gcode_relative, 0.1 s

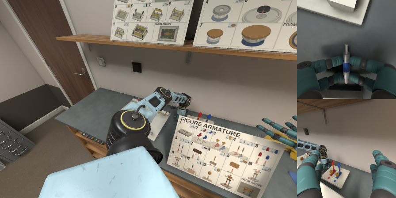R 643 164 337, 21 98 -8, 98 -21 0, 112, tips 19 -66 131, 19 66 131, -19 66 131, -19 -66 131. L 499 541 -9, 0 0 -100, 58 81 0, 8, tips 19 12 108, 19 -12 108, -19 -12 108, -19 12 108. Base. Head 72 38. Camera 81 84 655, 23 75 -62, 95 -30 0

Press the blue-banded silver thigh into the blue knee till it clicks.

T2 G91 G1 X0.4 Y-0.1 Z3.9 A0.0 B0.0 C0.0 S0.0
